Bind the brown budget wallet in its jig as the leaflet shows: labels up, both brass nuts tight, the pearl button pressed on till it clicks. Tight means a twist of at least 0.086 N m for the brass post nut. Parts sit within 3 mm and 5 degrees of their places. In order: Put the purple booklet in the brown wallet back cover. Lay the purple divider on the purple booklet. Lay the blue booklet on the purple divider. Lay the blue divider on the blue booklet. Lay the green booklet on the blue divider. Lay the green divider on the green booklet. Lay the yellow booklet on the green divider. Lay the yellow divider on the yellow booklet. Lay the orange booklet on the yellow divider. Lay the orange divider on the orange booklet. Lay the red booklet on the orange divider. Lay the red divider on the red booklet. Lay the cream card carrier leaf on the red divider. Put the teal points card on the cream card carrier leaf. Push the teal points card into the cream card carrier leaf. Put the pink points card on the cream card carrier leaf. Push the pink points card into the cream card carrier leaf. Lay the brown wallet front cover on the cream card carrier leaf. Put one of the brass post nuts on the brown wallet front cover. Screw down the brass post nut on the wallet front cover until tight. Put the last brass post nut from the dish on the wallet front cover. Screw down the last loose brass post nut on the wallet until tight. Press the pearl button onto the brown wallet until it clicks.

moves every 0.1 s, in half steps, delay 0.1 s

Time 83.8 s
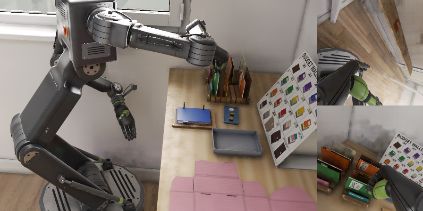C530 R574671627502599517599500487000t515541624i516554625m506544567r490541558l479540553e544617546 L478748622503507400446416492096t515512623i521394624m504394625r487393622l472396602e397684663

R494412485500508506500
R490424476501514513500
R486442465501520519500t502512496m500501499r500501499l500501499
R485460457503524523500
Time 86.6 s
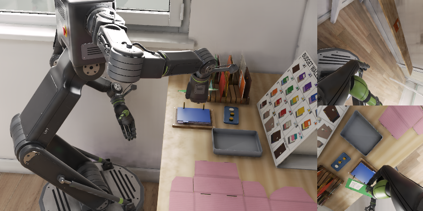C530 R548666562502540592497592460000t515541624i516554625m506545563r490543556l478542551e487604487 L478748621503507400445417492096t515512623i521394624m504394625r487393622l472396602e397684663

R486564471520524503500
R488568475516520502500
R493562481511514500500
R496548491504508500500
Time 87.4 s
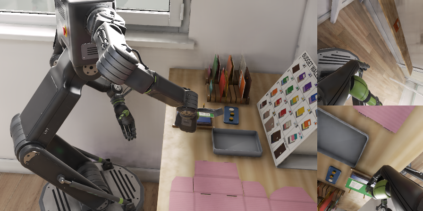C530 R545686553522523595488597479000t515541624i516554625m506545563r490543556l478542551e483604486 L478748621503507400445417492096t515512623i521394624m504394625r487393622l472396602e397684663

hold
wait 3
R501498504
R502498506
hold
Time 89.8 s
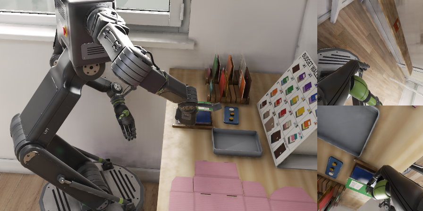C530 R546688568521520596489598482000t515541624i516554625m506545563r490543556l478542551e493607488 L478748621503507400445417492096t515512623i521394624m504394625r487393622l472396602e397684663

R500506504
R500506504
R501506504
R501504504
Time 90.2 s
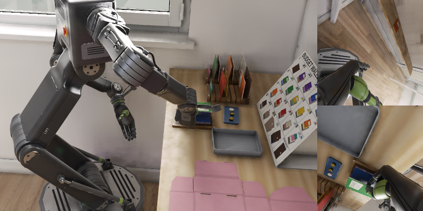C530 R545690568521520596489598482000t515541624i516554625m506545563r490543556l478542551e494607489 L478748621503507400445417492096t515512623i521394624m504394625r487393622l472396602e397684663

hold
hold
R501508502498500501500
R501518502
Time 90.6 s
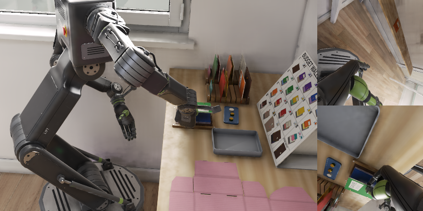C530 R545690568521520596489598482000t515541624i516554625m506545563r490543556l478542551e494607489 L478748621503507400445417492096t515512623i521394624m504394625r487393622l472396602e397684663

R501524502
R501522502498500501500
R501512502
hold
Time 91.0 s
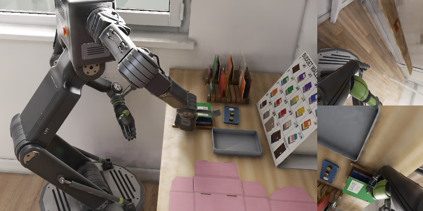C530 R546695568521521595488597481000t515541624i516554626m506545563r490543556l478542551e497609490 L478748621503507400445417492096t515512623i521394624m504394625r487393622l472396602e397684663

hold
hold
R499498503494500500500t501505499i501493498
R499498503487500501500t499500500i500499500
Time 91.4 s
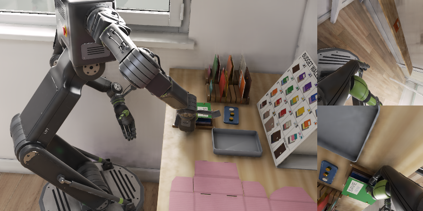C530 R545696568521522595488597480000t515541624i516554626m506545563r490543556l478542551e498609490 L478748621503507400445417492096t515512623i521394624m504394625r487393622l472396602e397684663

R498496501479500502500t500498500i500502500
R500496500473500502500t500498500i500502500
R500496496466500501500
R501494491464500502500
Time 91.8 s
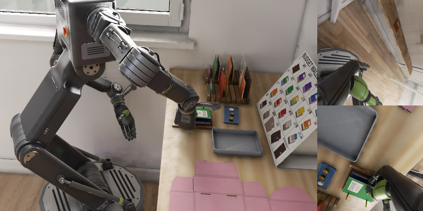C530 R545696567520538590487593464000t515539624i516557626m506545563r490543556l478542551e498608490 L478748621503507400445417492096t515512623i521394624m504394625r487393622l472396602e397684663

R501490487463500500500
R503482486463498500500
R503464492467494498500m500500501
R505448502472488494500t501498500m500500502r500500503l500498504
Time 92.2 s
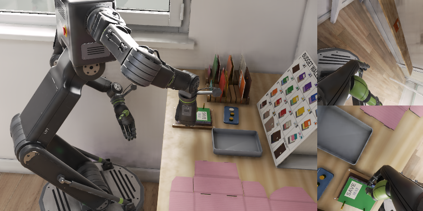C530 R545694564519561577488579440000t515539624i516557626m506545563r490543556l478542551e499608490 L478748621503507400445417492096t515512623i521394624m504394625r487393622l472396602e397684663

R509434522477482490500m500499507r500499504l500499503
R513426542482474488500t500498500m500499504r500498507l501498506
R516428561485470489500r500499504l501499503
R518436572487468488500m500500502r500500504l500500502
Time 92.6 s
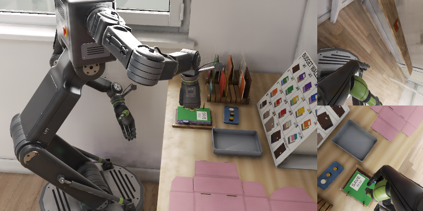C530 R547680569513571569504569428000t515537624i516557626m506544569r490541561l478540555e502608492 L478748621503507400445417492096t515512623i521394624m504394625r487393622l472396602e397684663

R522448582486468486500r500500502l500500502e578512550
R524456587486470486500r500500502e586510563
R527464593486470486500m500500502r500500502e588502574
R525470594486468486500m500500502r500500502l500500502e582500581
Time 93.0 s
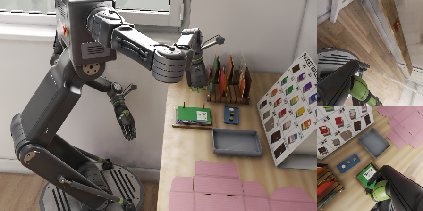C530 R552669586505578563528560425000t515537624i516557626m506544570r490541564l478539558e518611502 L478748621503507400445417492096t515512623i521394624m504394625r487393622l472396602e398684663

R525472594486468486500m500500502r500499501e574498587
R524478596486470486500m500500502l501500501
R524482598486470486500m500500502
R524486598486468486500
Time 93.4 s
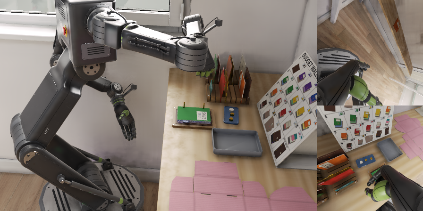C530 R558664609498585553553546429000t515537624i516557626m506543573r490540566l479539559e538611527 L478748621503507400446416492096t515512623i521394624m504394625r487393622l472396602e397684663

R524488596488468486500
R524490596488470486500
R524494596488470486500
R524496596486470486500
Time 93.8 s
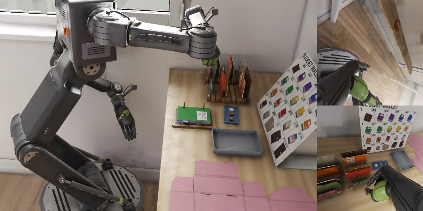C530 R563663627495589545571535438000t515537624i516557626m506544574r490540566l479539559e544610543 L478748622503507400446416492096t515512623i521394624m504394625r487393622l472396602e397684663

R524498596485470484500
R524500596488470486500
R522506597488468486500
R523508594488468486500
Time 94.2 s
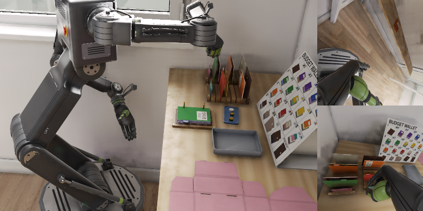C530 R569663647495594534586521454000t515537624i516557626m506544574r490540566l479539559e547608565 L478748622503507400446416492096t515512623i521394624m504394625r487393622l472396602e397684663

R523512594488470486500
R522514592488470486500
R520520587488470486500
R517522575490474487500
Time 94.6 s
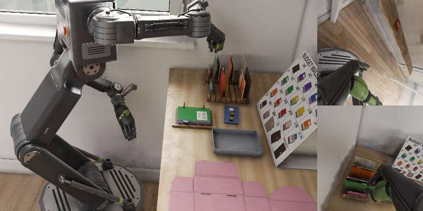C530 R575667670499598521597506477000t515537624i516557626m506544574r490540566l479539559e542609590 L478748622503507400446416493096t515512623i521394624m504394625r487393622l472396602e397684663

R513520555494480490500
R510514535495488493500
R504506516499494496500
hold
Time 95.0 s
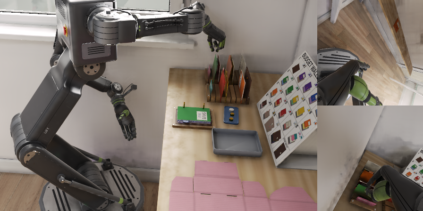C530 R577671679502599516599501487000t515537624i516557626m506544574r490540566l479539559e538611598 L478748622503507400446416493096t515512623i521394624m504394625r487393622l472396602e397684663

hold
hold
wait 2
R499498498
R499498496
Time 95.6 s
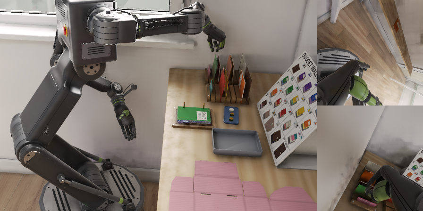C530 R577671679502599517599500487000t515537624i516557626m506544574r490540566l479539559e538611599 L478748622503507400446416493096t515512623i521394624m504394625r487393622l472396602e397684663

R500498494
hold
hold
hold
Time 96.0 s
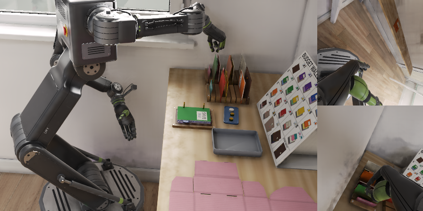C530 R577671678502599517599500487000t515537624i516557626m506544574r490540566l479539559e538611598 L478748622503507400446416493096t515512623i521394624m504394625r487393622l472396602e397684663

R499508496
R502518495
R504524490
R504522483
R501514476
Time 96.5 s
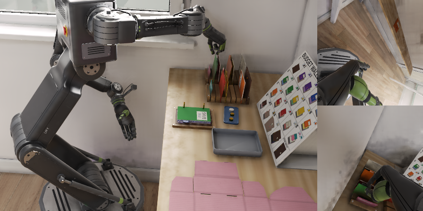C530 R578674677502599517599500487000t515537624i516557626m506544574r490540566l479539559e539613597 L478748622503507400446416493096t515512623i521394624m504394625r487393622l472396602e397684663

R498508473
R498506473
R497506477
R494508485
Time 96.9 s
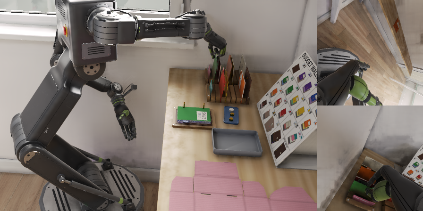C530 R578677672502598517599500487000t515537624i516557626m506544574r490540566l479539559e541614592 L478748622503507400446416493096t515512623i521394624m504394625r487393622l472396602e397684663

R491510493
R490508497
R491504499
hold
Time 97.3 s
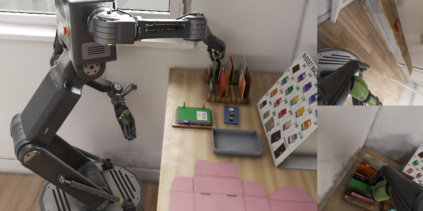C530 R577680670502599517599500487000t515537624i516557626m506544574r490540566l479539559e541615591 L478748622503507400446416493096t515512623i521394624m504394625r487393622l472396602e397684663

R497498499
R499498498
hold
Rt500504500i501494499
hold
Rt500504500
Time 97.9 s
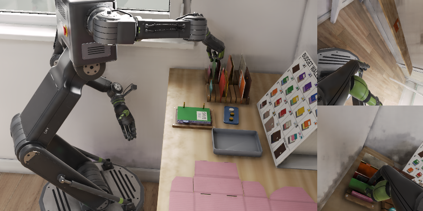C530 R576680670502599517599500487000t515537624i516556626m506544574r490540566l479539559e541615591 L478748622503507400446416493096t515512623i521394624m504394625r487393622l472396602e397684663

Rt500501500i500499500
Rt500505498i500496498m500500499
Rt501509497i501491497m500500497r500500497l500500497
Rt501511496i502489496
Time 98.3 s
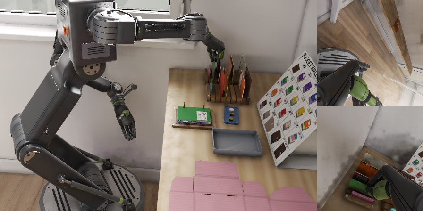C530 R576680670502599517599500487000t515540624i516553625m506544574r490540566l479539559e541615591 L478748622503507400446416493096t515512623i521394624m504394625r487393622l472396602e397684663

Rm500500497r500500497
R497496499i502489496m500500497r500500497l501500498
R497490499m500500497l501501498
R497482499m500500497r500500497l501501498
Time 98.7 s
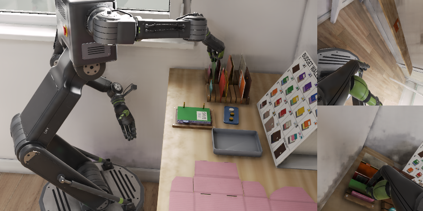C530 R576680670502599517599500487000t515540624i517552625m506544569r491540562l479540556e541615591 L478748622503507400446416493096t515512623i521394624m504394625r487393622l472396602e397684663

R499466498m500500497r500500497l500500498
R499450498
R497432499t501511496m500500497r499501498l500500498
R496418495
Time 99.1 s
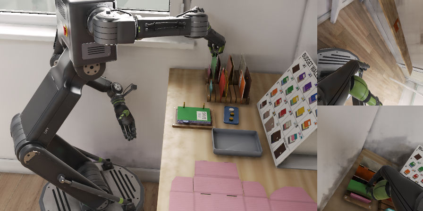C530 R576672670502598517599500487000t515540624i517552625m507544566r491540559l479540553e542611590 L478748622503507400446416493096t515512623i521394624m504394625r487393622l472396602e397684663

R496412484499502503500
R493416471500506506500m500501498r500501499l500501499
R490432454501514513500
R489450440500522517500
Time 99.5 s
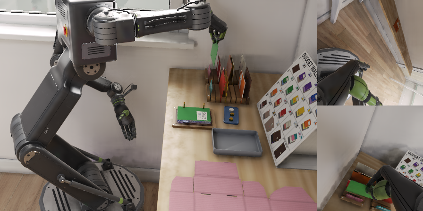C530 R575653664498598518598505481000t515541624i517552625m507545563r490541557l478541552e543600584 L478748622503507400446416493096t515512623i521394624m504394625r487393622l472396602e397684663

R486468432502526521500r500501499l500501499
R484478429503528523500
R483486425503530525500
R482492423506530526500
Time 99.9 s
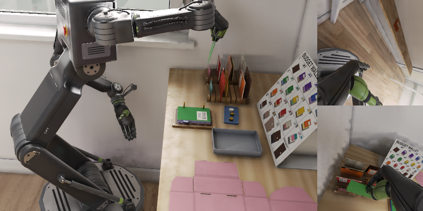C530 R572648652488597521592518465000t515541624i517552625m507545563r490542556l478542551e545598576 L478748622503507400446416493096t515512623i521394624m504394625r487393622l472396602e397684663

R484496422506530526500
R484498422508530525500
R482502423509530522500
R482504423509530522500
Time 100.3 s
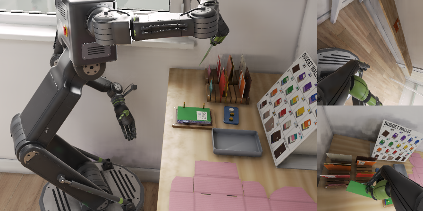C530 R568647633476592532575538445000t515541624i517552625m507545563r490542556l478542551e546600557 L478748622503507400446416493096t515512623i521394624m504394625r487393622l472396602e397684663

R482504423511530522500
R481506421513530521500
R482508423515528520500
R482508423515528520500t502510497r500501499
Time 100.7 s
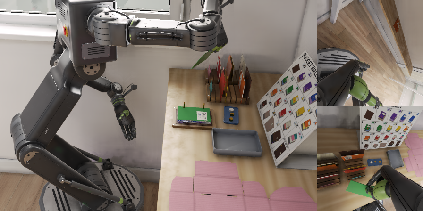C530 R564648619472585545557552436000t515541624i517552625m507545563r490542556l478542551e544603544 L478748622503507400446416492096t515512623i521394624m504394625r487393622l472396602e397684663

R480510424516530519500
R479512427517530517500
R479516427517528517500
R479518427519528516500
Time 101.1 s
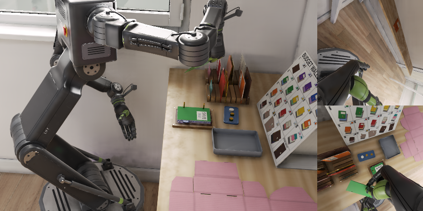C530 R560650603473574561534567434000t515540624i517552625m507545563r490543556l478542551e536607524 L478748622503507400446416492096t515512623i521394624m504394625r487393622l472396602e397684663

R481518426520528513500
R479520427520528513500
R480524428520530511500
R481526430522530511500
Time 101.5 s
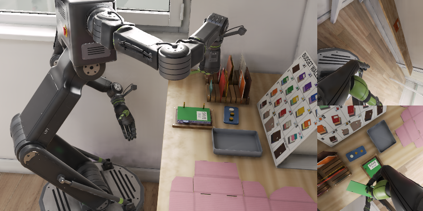C530 R556655586484560579510580441000t515540624i517552625m507545563r490543556l478542551e517610502 L478748621503507400446416492096t515512623i521394624m504394625r487393622l472396602e397684663

R479530431523530508500
R479532433523528508500
R480536435522528506500
R482540438524530506500
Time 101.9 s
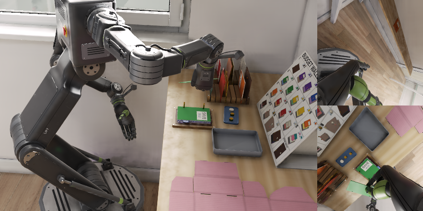C530 R552661573497546589495589454000t515540624i517552625m507545563r490543556l478542551e502608492 L478748621503507400445417492096t515512623i521394624m504394625r487393622l472396602e397684663

R483546442523528504500e424484472
R485552446520526503500e439492482
R486562450518522501500t503511496
R487570456513518501500
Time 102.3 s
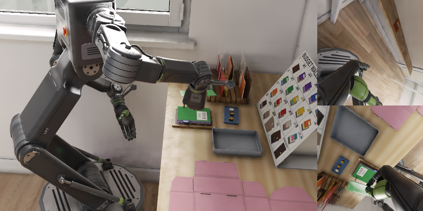C530 R549671560515531594486595471000t515540624i517552625m507545563r490543556l478542551e486604486 L478748621503507400445417492096t515512623i521394624m504394625r487393622l472396602e397684663

R492566469507512501500
R495556483503506501500
R497538493
R500520500500500500500
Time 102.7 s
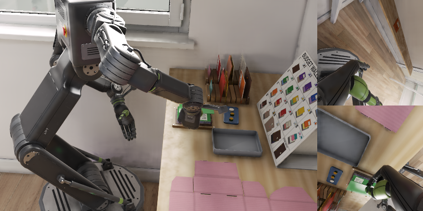C530 R547685554522525594483596478000t515541624i517552625m507545563r490543556l478542551e485605486 L478748621503507400445417492096t515512623i521394624m504394625r487393622l472396602e397684663

R501506502
hold
hold
hold
hold
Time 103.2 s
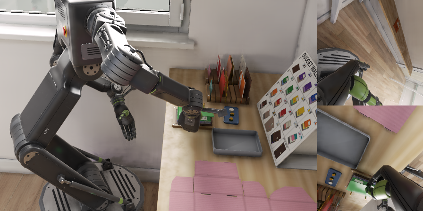C530 R547686554522525594483596478000t515541624i517552625m507545563r490543556l478542551e486605486 L478748621503507400445417492096t515512623i521394624m504394625r487393622l472396602e397684663

hold
hold
R500498506
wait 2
R501500504
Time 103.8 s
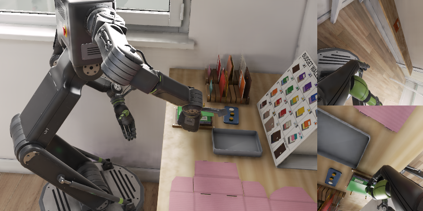C530 R547686554522525594483596478000t515541624i517552625m507545563r490543556l478542551e486605486 L478748621503507400445417492096t515512623i521394624m504394625r487393622l472396602e397684663

hold
hold
R500498511
R499498520
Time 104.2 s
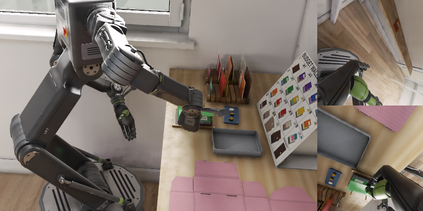C530 R548686554522526594483596478000t515541624i517552625m507545563r490543556l478542551e486605486 L478748621503507400445417492096t515512623i521394624m504394625r487393622l472396602e397684663

R499498530501500502500
R500498539501500504500
R502498542
R499498541501498504500
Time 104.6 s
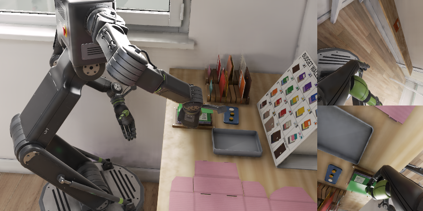C530 R548686561522525594482596479000t515541624i517552625m507545563r490543556l478542551e489606487 L478748621503507400445417492096t515512623i521394624m504394625r487393622l472396602e397684663

R501498534
R500500526
R500502515
R500504506
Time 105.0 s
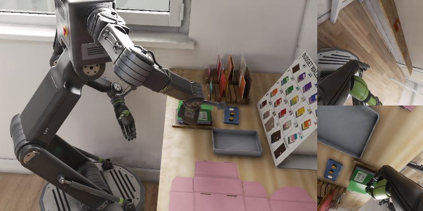C530 R548687568520525595481596479000t515541624i517552625m507545563r490543556l478542551e494607489 L478748621503507400445417492096t515512623i521394624m504394625r487393622l472396602e397684663

R501506502
R501506502
R501506502498500501500
R501506502
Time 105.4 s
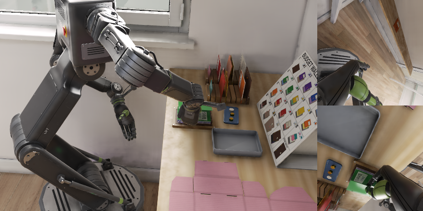C530 R548688568520525595480596479000t515541624i517552625m507545563r490543556l478542551e495607489 L478748621503507400445417492096t515512623i521394624m504394625r487393622l472396602e397684663

R499506503
R500506504
R500506504
R500506504
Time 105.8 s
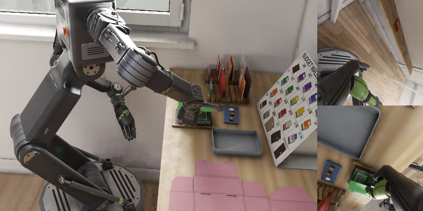C530 R548690568520525595480596479000t515541624i517552625m507545563r490543556l478542551e496608489 L478748621503507400445417492096t515512623i521394624m504394625r487393622l472396602e397684663

R501504504
R501502502
hold
hold
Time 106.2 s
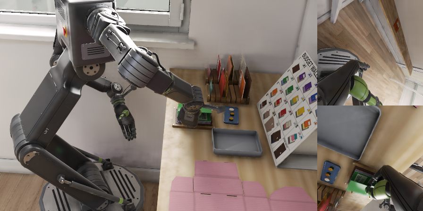C530 R548691568520525595480596479000t515541624i517552625m507545563r490543556l478542551e497608490 L478748621503507400445417492096t515512623i521394624m504394625r487393622l472396602e397684663

R501506502
R501516502
R499520503
R500518504498500501500
hold
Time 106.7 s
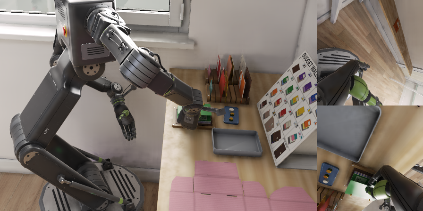C530 R547694568520525595480596479000t515541624i517552625m507545563r490543556l478542551e498609490 L478748621503507400445417492096t515512623i521394624m504394625r487393622l472396602e397684663

R501502504
hold
hold
R500496504494500500500t502507498i501492497
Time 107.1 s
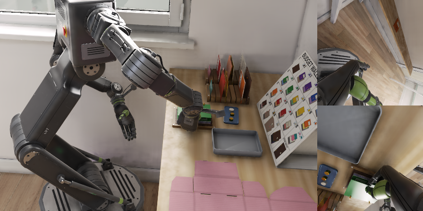C530 R548695568520526594480596478000t515541624i517552626m507545563r490543556l478542551e499609491 L478748621503507400445417492096t515512623i521394624m504394625r487393622l472396602e397684663

R499496503487500501500t501502499i500497499
R498496501479500502500t500499500i500501500
R499496498470500501500t500497500i500503500
R501494493466500501500t500497500i500503500
